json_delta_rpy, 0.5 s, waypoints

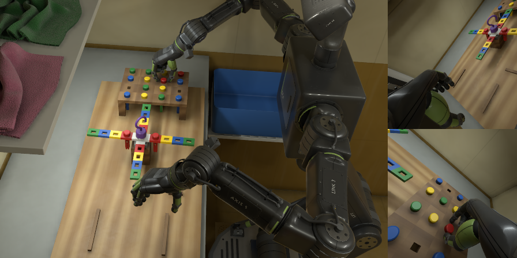R 477 -313 103, 0 0 -100, 100 1 0, 14, tips 15 26 124, 15 67 126, 6 43 74, -10 40 66, -21 39 60. L 437 354 231, 0 2 -100, -90 44 1, 66, tips 15 -6 124, 21 -87 125, 4 -87 125, -13 -87 121, -27 -87 110. Base. Camera 388 1103 1161, -2 -74 -67, -100 -3 6

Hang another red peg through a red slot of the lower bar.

{"right": {"position": {"x": -0.1, "y": 0.2, "z": 8.3}, "grip": 0.00, "thumb": {"thumb_x": -0.1, "thumb_y": 3.2, "thumb_z": 0.1}, "index": {"index_x": -0.1, "index_y": -8.1, "index_z": -0.6}, "middle": {"middle_x": -0.1, "middle_y": 0.1, "middle_z": 0.2}, "ring": {"ring_x": -0.1, "ring_y": -0.1, "ring_z": 0.0}, "little": {"little_x": -0.2, "little_y": 0.5, "little_z": -0.4}}, "left": {"position": {"x": -0.1, "y": -0.2, "z": 0.1}, "thumb": {"thumb_x": 0.5, "thumb_y": 0.5, "thumb_z": 0.6}, "index": {"index_x": 0.0, "index_y": 0.2, "index_z": 0.0}, "middle": {"middle_x": 0.0, "middle_y": 0.1, "middle_z": 0.0}, "ring": {"ring_x": 0.0, "ring_y": -0.2, "ring_z": 0.0}, "little": {"little_x": -0.2, "little_y": -2.7, "little_z": -1.0}}}
